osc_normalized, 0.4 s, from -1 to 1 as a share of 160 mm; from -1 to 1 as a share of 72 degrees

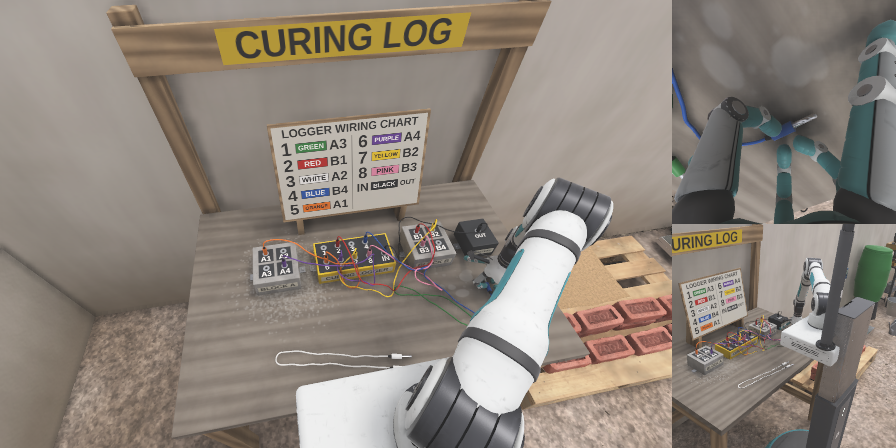R 455 -436 12, 0 1 -100, -3 -100 -1, 22, tips 0 -19 131, 112 -36 130, 11 15 131, -11 16 131, -109 -36 133. Base. Camera 19 169 976, 63 -11 -76, -18 -98 0

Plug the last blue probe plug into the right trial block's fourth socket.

[-0.008, -0.005, -0.071, 0.000, 0.000, 0.000, 0.70, 0.000, 0.008, -0.002, 0.000, 0.000, 0.000, -0.008, -0.009, -0.002, 0.009, -0.008, -0.002, 0.000, 0.000, 0.000, 0.000, 0.000, 0.000]
